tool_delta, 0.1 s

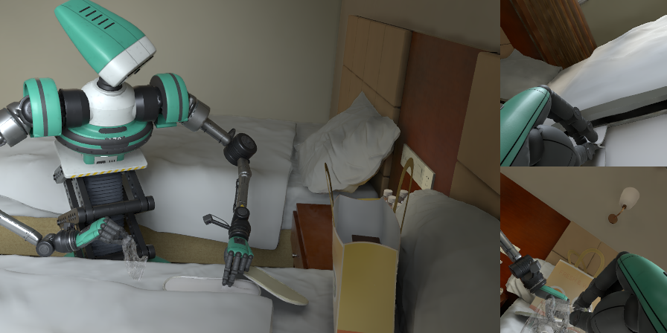R -321 711 1305, 91 41 8, 41 -91 -1, 0, tips 15 37 126, 17 50 125, 7 45 63, -10 43 56, -22 42 51. L -23 788 1227, -16 83 -54, -17 52 84, 0, tips 13 -40 124, 23 -51 126, 6 -54 125, -10 -43 56, -22 -42 51. Camera 819, 2 34 94, 100 -5 0

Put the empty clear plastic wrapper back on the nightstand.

R500500500t502521493i503483493m500500500r500500500l501499500 L495499499500500500500t504481492i498510496m499509495r500500500l500500500
